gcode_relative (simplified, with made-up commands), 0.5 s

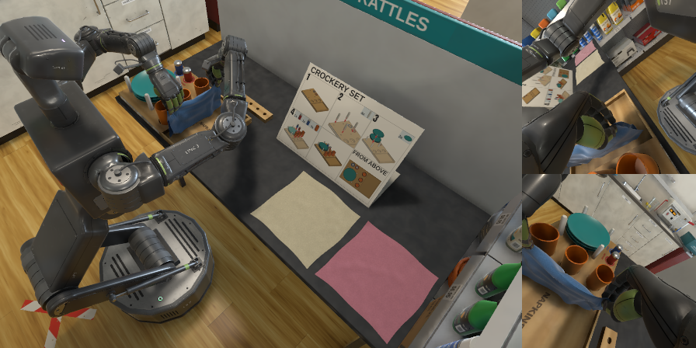R 525 100 934, -1 0 -100, -6 100 0, 0, tips 15 41 123, 21 54 125, 4 53 124, -13 50 122, -27 52 109. L 321 90 935, -1 0 -100, -7 100 0, 0, tips 17 -41 122, 21 -56 124, 4 -47 125, -13 -48 122, -27 -50 109. Base. Camera 21 -759 1753, 37 44 -82, 76 -65 0

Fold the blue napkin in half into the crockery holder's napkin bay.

T1 G91 G1 X1.7 Y-33.4 Z-29.0 A1.7 B0.1 C0.3 S0.1
T2 G91 G1 X2.9 Y-32.7 Z-29.4 A2.0 B0.1 C-0.4 S0.0
